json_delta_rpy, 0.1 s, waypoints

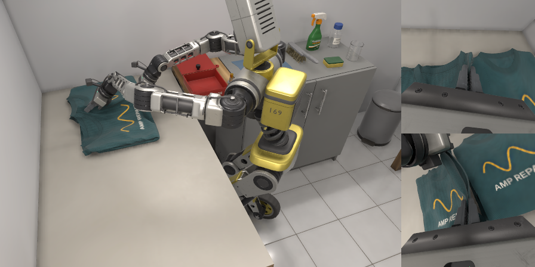R 590 88 875, 46 51 -73, 60 -78 -17, 5. L 721 247 875, 63 39 -67, 51 -86 -2, 5. Base. Camera -251 988 1748, 35 -65 -68, -88 -47 -1

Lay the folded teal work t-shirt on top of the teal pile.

{"right": {"position": {"x": 13.8, "y": -13.1, "z": 2.0}, "rotation": {"roll": 0.2, "pitch": -0.2, "yaw": 0.0}, "grip": 0.00}, "left": {"position": {"x": 12.8, "y": -11.3, "z": 2.0}, "rotation": {"roll": -1.5, "pitch": -4.4, "yaw": -1.8}, "grip": 0.00}, "base": {"forward": 0.5, "left": 0.0, "turn_left": 0.0}}
